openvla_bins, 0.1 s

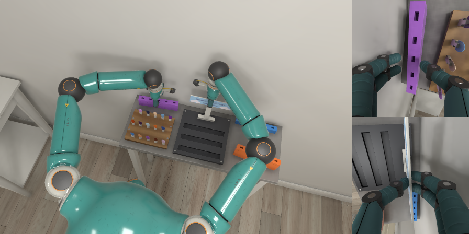R 148 -71 1177, 0 36 93, 24 -90 35, 0, tips 0 -9 144, 12 7 146, -12 7 146. L -81 -92 1298, 3 23 97, -17 96 -22, 30, tips 0 24 146, 12 -23 147, -12 -23 147. Base. Camera 1198, 2 -46 -89

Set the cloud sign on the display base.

128 128 128 128 128 128 0 128 122 131 128 133 130 128 133 130 128 128 128 128 128 128 60 128 128 128 128 128 128 128 128 128 128 128 128
